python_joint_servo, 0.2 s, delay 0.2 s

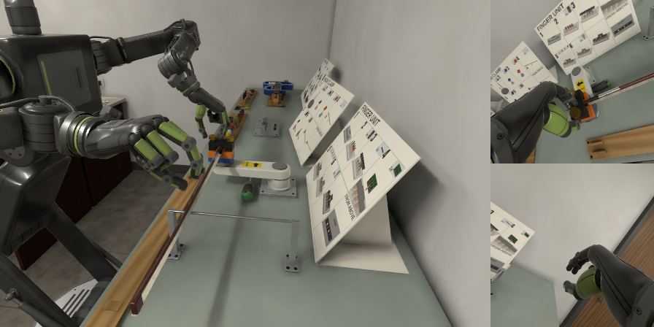R joints 104 83 -113 126 -1 -49 95, 539 -363 270, 72 -8 -69, 68 -9 72, 20, tips 15 29 124, 23 64 125, 7 65 125, -10 40 66, -22 39 59. L joints 106 34 -107 121 61 -81 102, 461 98 170, -1 -1 -100, -98 -18 1, 27, tips 15 -26 124, 24 -68 125, 6 -68 125, -10 -40 66, -22 -39 59. Torso joints 455. Base. Camera 673 -737 470, -12 90 -42, 99 14 1
right.servo_j([1.824, 1.453, -1.966, 2.191, -0.026, -0.849, 1.655])
right.gripper.move(0.020)
right.move_thumb(0.015, 0.029, 0.124)
right.move_index(0.023, 0.064, 0.125)
right.move_middle(0.007, 0.065, 0.125)
right.move_ring(-0.010, 0.040, 0.066)
right.move_little(-0.022, 0.039, 0.059)
left.servo_j([1.846, 0.588, -1.869, 2.104, 1.056, -1.418, 1.784])
left.gripper.move(0.027)
left.move_thumb(0.015, -0.026, 0.124)
left.move_index(0.024, -0.068, 0.125)
left.move_middle(0.006, -0.068, 0.125)
left.move_ring(-0.010, -0.040, 0.066)
left.move_little(-0.022, -0.039, 0.059)
torso.move(0.455)
base.move(0.000, 0.000, 0.000)

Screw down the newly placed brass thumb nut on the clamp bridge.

right.servo_j([1.824, 1.454, -1.966, 2.194, -0.026, -0.849, 1.654])
right.move_index(0.023, 0.063, 0.125)
left.servo_j([1.889, 0.288, -1.936, 1.803, 1.443, -1.757, 2.511])
left.gripper.move(0.017)
left.move_thumb(0.015, -0.030, 0.124)
left.move_index(0.024, -0.063, 0.125)
left.move_middle(0.006, -0.062, 0.125)
left.move_ring(-0.010, -0.041, 0.066)
left.move_little(-0.021, -0.039, 0.060)
